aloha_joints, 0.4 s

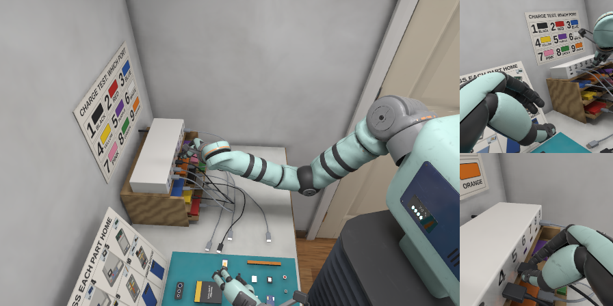R joints 24 13 18 94 -8 -95 136, 527 -493 194, 69 -24 -69, -33 -94 0, 2, tips 12 30 104, 13 50 106, 6 37 53. L joints 50 38 -66 103 21 -19 83, 452 -65 208, 3 -72 -69, -78 42 -47, 26, tips 13 -20 104, 18 -58 105, 4 -58 105. Torso joints 325. Base. Camera 509 192 875, -14 -69 -71, -98 19 0
[0.873, 0.663, -1.159, 1.800, 0.358, -0.330, 1.455, 0.32, 0.013, -0.020, 0.104, 0.018, -0.058, 0.105, 0.004, -0.058, 0.105, 0.420, 0.220, 0.307, 1.637, -0.143, -1.660, 2.381, 0.02, 0.012, 0.030, 0.104, 0.013, 0.050, 0.106, 0.006, 0.037, 0.053, 0.325, 0.000, 0.000, 0.000]

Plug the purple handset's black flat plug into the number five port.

[0.875, 0.662, -1.160, 1.797, 0.359, -0.327, 1.455, 0.32, 0.013, -0.020, 0.104, 0.018, -0.059, 0.105, 0.004, -0.058, 0.105, 0.435, 0.226, 0.304, 1.609, -0.148, -1.647, 2.387, 0.00, 0.019, 0.060, 0.088, 0.020, 0.019, 0.088, 0.006, 0.037, 0.053, 0.325, 0.000, 0.000, 0.000]
